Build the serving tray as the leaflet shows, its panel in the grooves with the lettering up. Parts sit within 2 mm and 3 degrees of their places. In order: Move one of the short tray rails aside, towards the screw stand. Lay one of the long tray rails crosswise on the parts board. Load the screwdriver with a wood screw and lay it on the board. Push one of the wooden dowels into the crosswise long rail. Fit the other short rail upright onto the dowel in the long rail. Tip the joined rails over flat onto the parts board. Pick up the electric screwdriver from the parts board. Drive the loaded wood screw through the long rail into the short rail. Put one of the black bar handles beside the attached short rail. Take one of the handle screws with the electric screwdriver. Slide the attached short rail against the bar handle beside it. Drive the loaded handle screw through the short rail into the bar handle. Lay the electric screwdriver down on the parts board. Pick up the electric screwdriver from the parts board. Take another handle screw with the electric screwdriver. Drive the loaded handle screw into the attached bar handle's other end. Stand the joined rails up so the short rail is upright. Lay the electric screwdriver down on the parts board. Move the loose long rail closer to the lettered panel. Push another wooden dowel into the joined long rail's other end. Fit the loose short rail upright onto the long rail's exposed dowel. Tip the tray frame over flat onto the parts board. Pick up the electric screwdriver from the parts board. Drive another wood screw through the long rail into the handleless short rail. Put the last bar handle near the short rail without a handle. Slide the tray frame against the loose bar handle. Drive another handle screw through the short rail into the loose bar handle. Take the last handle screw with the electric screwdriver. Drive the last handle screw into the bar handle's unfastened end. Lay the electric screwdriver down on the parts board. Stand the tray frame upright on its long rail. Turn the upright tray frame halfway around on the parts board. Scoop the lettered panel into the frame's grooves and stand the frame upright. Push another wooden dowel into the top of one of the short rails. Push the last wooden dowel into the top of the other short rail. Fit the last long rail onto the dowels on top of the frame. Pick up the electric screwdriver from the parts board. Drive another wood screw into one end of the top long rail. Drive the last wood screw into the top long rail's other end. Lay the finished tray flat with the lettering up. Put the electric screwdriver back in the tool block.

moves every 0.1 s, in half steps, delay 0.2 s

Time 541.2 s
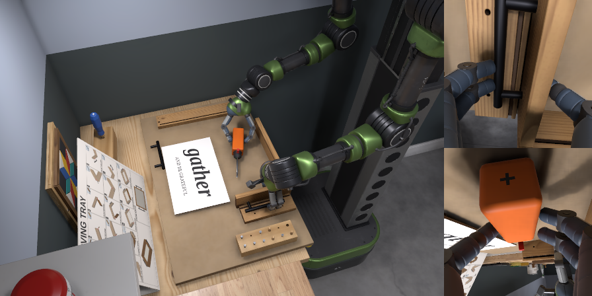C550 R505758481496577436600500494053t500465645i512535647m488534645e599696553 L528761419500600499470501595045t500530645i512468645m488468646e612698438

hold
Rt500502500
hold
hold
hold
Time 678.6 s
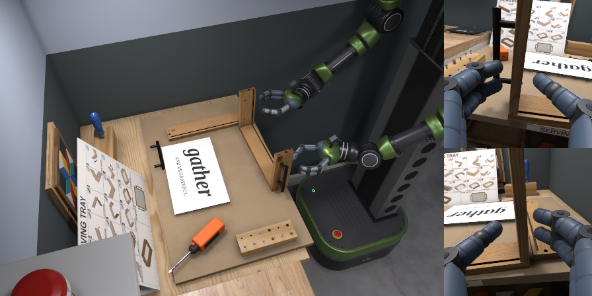C550 R529742508403500475475500597034t500474645i512525646m488525647e639685562 L553742439409500459459500591033t500526645i512475646m488475647e675684451

hold
hold
L501500502
R499498503 L499500503
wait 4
R485498495500502500500t500503500i500498500m500497500 L485500493t500497500i500502500m500502500
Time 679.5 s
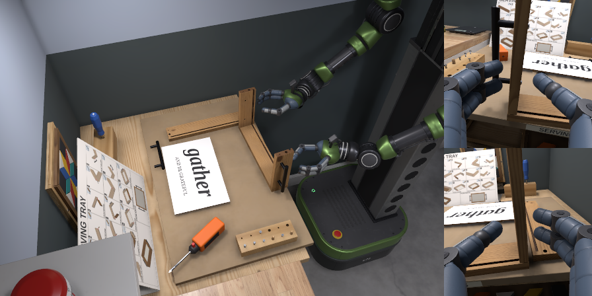C550 R529742509403500475475500597034t500474645i512525646m488525647e639685562 L553742439409500459459500591033t500526645i512475646m488475647e675684451

R468500492t500514496i500489497m500489497 L469498485499500503500t500487496i500510497m500510497
R451500488t500503499i500497499m500497499 L455498480t500496499i500504499m500504499
R445502490t500515495i500488497m500488496 L450498478t500486495i500512497m500512497
R451500488t500495503i500503502m500503502 L454500478t500505503i500497502m500497502
R461500491i500504502m500504502 L462500482t500506503
R476498494t500491503i500506502m500506502 Lt500509503i500494502m500494502
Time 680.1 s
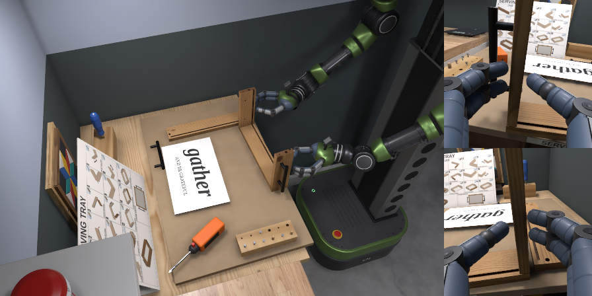C550 R520742507403500476476500597014t500485643i512517645m488517645e632686559 L545742436409499459459500591014t500515643i512484645m488484645e667686451

L490498495
Ri500501500m500501500 Lt500501500m500499500
R503498501
L503498501
hold
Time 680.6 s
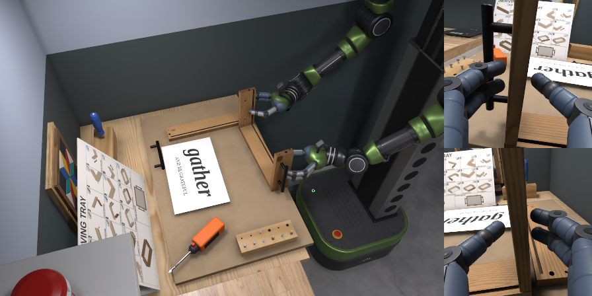C550 R517742506403500476476500597029t500476646i512522647m488522647e629687558 L541742434409499459459500591028t500523646i512478647m488478647e664686451

hold
Rt500505500i500495500m500495500 Lt500495500i500505500m500505500
hold
Rt500505500i500495500m500495500 Lt500495500i500505500m500505500
Rt500505500i500495500m500495500 Lt500495500i500505500m500505500
Rt500505500i500495500m500495500 Lt500495500i500505500m500505500
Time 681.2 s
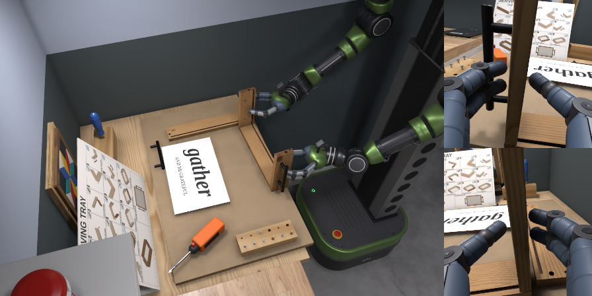C550 R517742506403500476476500597021t500480646i512518647m488518647e629687558 L541742434409499459459500591020t500519646i512482647m488482647e664686451

Rt500505500i500495500m500495500 Lt500495500i500505500m500505500
Rt500503500i500499500m500499500 Lt500499500i500503500m500501500
Rt500514494i500489496m500489496 Lt500486493i500511495m500511495
Rt500527484i500478489m500478489 Lt500472484i500522489m500522489
Rt500535475i500470483m500470483 Lt500464475i500530483m500530483
Rt500534477m500471484 Li500529484m500529484
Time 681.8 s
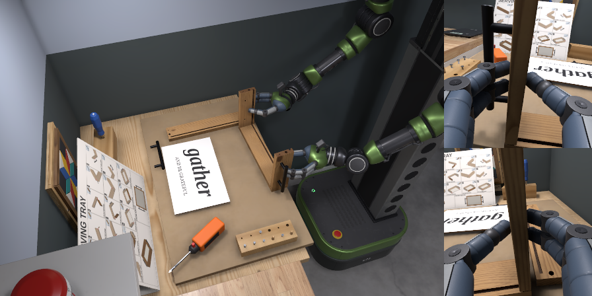C550 R517742506403500476476500597011t500486645i512514647m488514647e629687558 L542742434409499459459500591011t500514645i512486647m488486647e664686451

Rm500471484 Lt500466478
hold
hold
R497496499501500496500 L497498499501500496500
R493494498503500490500 L493494498503500490500
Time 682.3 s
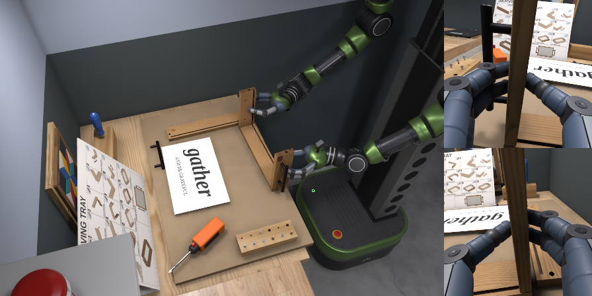C550 R517742506403500476476500597009t500487644i512513646m488513646e629687558 L541742434409499459459500591009t500513644i512487646m488487646e664686451

R485492495505500483500 L486492496507500483500
R480488492507500478500 L481490494509500478500
R476488492510500473500 L476488492510500473500
R473488490511500471500 L473488490509500471500
R471488489510500469500 L471488489510500469500
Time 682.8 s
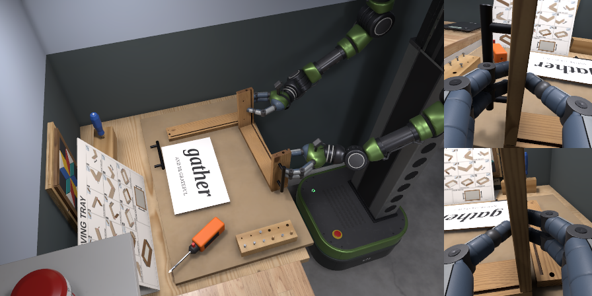C550 R514741505403510476476499597009t500487644i512513646m488514646e631687559 L539741434409510459459501591009t500513644i512487646m488486646e666686451

R471490489510500469500 L471490489510500469500
R469490490510500469500 L469492490512500468500
R469492490510500469500 L469494490510500469500
R469494490510500469500 L469494490510500469500
R471496489510500469500t500532479i500470484m500470484 L471496489510500469500
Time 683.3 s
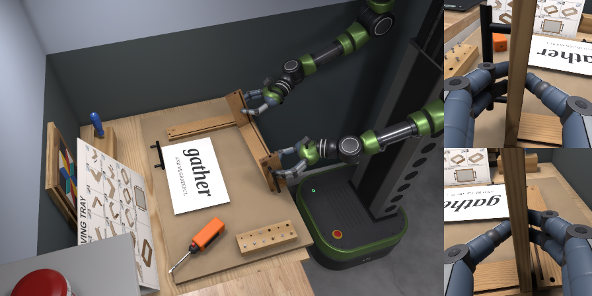C550 R507740502409535478475497597009t500487644i512513646m488513646e629687558 L532740431415534461459503591009t500513644i512487646m488487646e665686452

R471498491510500469500 L471498489512500468500
R471498491510500469500 L471500489512500468500
R471500491510500469500 L471502489512500468500
R471502489510500469500 L471502489510500469500
R471502489510500469500 L473504490510500469500
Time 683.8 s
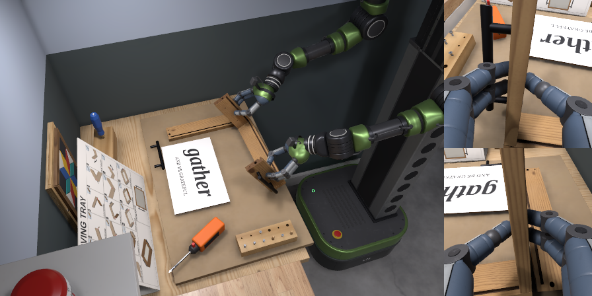C550 R502740501418553481475495597009t500487644i512513646m488513646e621688556 L526741429423553464460505592009t500513644i512487646m488487646e656687450

R473504490510500469500 L475506490510500469500
R478506491512500468500 L479506488512500468500
R485506488512502468500 L483508487512500468500
R493508486510502469500 L491510482510500469500
R502512482510502469500 L499512479510502469500
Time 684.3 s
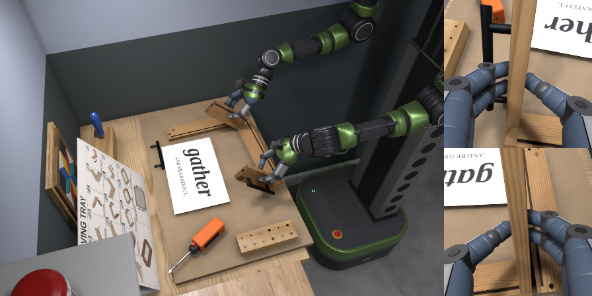C550 R496742498432572486473493596009t500487644i512513646m488513646e609687551 L520742427437571469461506592009t500513644i512487646m488487646e644687447

R508512480510502469500 L505512477510502469500
R515512478510502469500 L510514475510502469500
R520514478510502469500 L514514474510504469500
R522516477510502469500 L517516475510504469500
R524518479510502469500 L517518475510504469500
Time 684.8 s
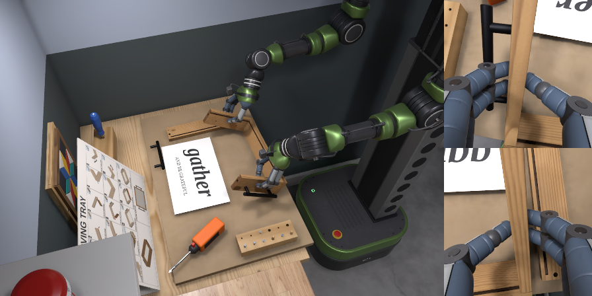C550 R497746495449586493473492596009t500487644i512513646m488513646e600685547 L520746423455586475464508593009t500513644i512487646m488487646e634686444

R525518480510504469500 L517520477510502469500
R523518481508504469500 L515520478510502469500
R519520483508502469500 L514520480510502469500
R514522486508502469500 L509520484510502469500
R509520488508502469500 L505520485509502471500
